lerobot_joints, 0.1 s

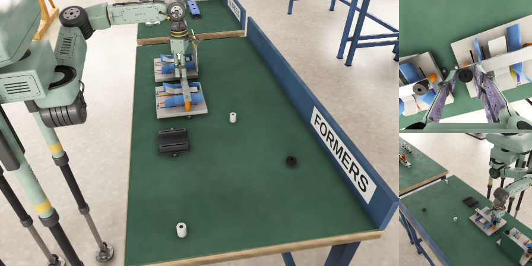R joints -88 111 86 97 -112 -91 -166, 633 305 96, 1 0 -100, -39 -92 0, 37. Torso joints 616. Base. Camera 478 -838 687, 14 77 -63, 98 -21 -4
{"j1.pos": -88.3, "j2.pos": 111.4, "j3.pos": 85.6, "j4.pos": 96.6, "j5.pos": -111.9, "j6.pos": -91.3, "j7.pos": -166.3, "grip.pos": 31, "t1.pos": 616.2, "forward.pos": 0.0, "left.pos": 0.0, "turn_left.pos": 0.0}

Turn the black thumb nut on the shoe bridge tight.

{"j1.pos": -88.3, "j2.pos": 111.5, "j3.pos": 85.6, "j4.pos": 96.7, "j5.pos": -111.9, "j6.pos": -91.3, "j7.pos": -166.3, "grip.pos": 19, "t1.pos": 616.2, "forward.pos": 0.0, "left.pos": -0.2, "turn_left.pos": 0.0}
